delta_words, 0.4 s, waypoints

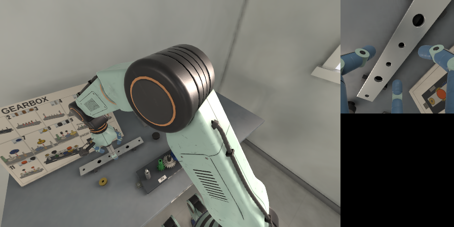R -262 525 310, 0 100 -1, -59 1 81, 70, tips 0 -44 147, 37 22 147, -37 21 147. Base. Camera 569, 0 69 72, 100 0 0

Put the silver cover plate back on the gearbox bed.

R left 1 down 4 cw 1 tipleft 1 open 1t500500500i500500500m500500500
